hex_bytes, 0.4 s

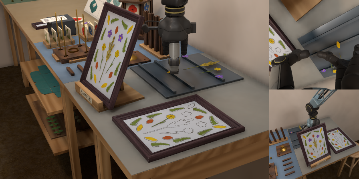R 108 488 1146, 0 100 -1, 11 1 99, 21, tips 0 -26 158, 30 125 156, 0 19 160, -30 125 156. Camera 560, -2 44 90, 100 4 0

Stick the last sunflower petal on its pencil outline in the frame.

834A3E84B7F67FE532E8F80081C7F78007D78198007E77EB8007F480E
